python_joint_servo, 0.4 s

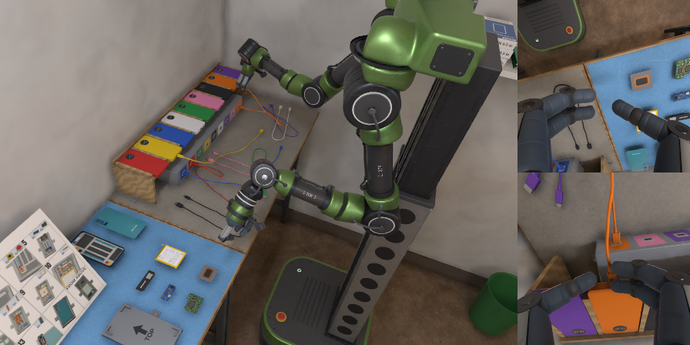R joints 17 27 75 -36 -81 -101, 648 -452 129, 21 -1 -98, 4 100 0, 16, tips 0 -17 129, 12 17 131, -12 15 129. L joints 12 -26 133 -33 -81 -123, 328 333 121, 8 1 -100, 34 94 3, 19, tips 0 18 129, 12 -17 131, -12 -17 131. Torso joints 749. Base. Camera 67 1012 1063, 22 -70 -68, -92 -38 9
right.servo_j([0.293, 0.467, 1.313, -0.634, -1.415, -1.759])
right.gripper.move(0.016)
right.move_thumb(0.000, -0.017, 0.129)
right.move_index(0.012, 0.017, 0.131)
right.move_middle(-0.012, 0.015, 0.129)
left.servo_j([0.214, -0.447, 2.317, -0.574, -1.407, -2.144])
left.gripper.move(0.019)
left.move_thumb(0.000, 0.018, 0.129)
left.move_index(0.012, -0.017, 0.131)
left.move_middle(-0.012, -0.017, 0.131)
torso.move(0.749)
base.move(0.000, 0.000, 0.000)

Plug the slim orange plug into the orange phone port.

right.servo_j([0.291, 0.424, 1.393, -0.628, -1.432, -1.769])
right.gripper.move(0.017)
right.move_thumb(0.000, -0.016, 0.129)
right.move_index(0.012, 0.015, 0.131)
right.move_middle(-0.012, 0.019, 0.132)
left.servo_j([0.215, -0.448, 2.319, -0.574, -1.407, -2.145])
left.gripper.move(0.018)
left.move_thumb(0.000, 0.018, 0.130)
left.move_index(0.012, -0.018, 0.131)
